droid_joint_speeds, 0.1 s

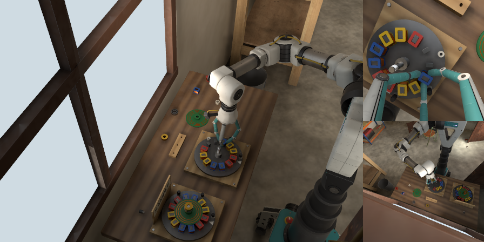R joints 72 30 -77 101 -105 91 -29, 459 -4 46, -1 9 -100, 12 -99 -9, 20, tips 0 -13 199, 15 9 199, -15 10 199. Torso joints 356. Base. Camera 147 951 1386, 30 -56 -77, -89 -46 0

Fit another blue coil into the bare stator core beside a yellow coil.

[0.00, 0.00, 0.00, 0.00, 0.00, 0.00, 0.00, 0.88, 0.000, 0.000, 0.000, 0.000, 0.000, 0.000, 0.000, 0.000, 0.000, 0.000, 0.000, 0.000, 0.00]
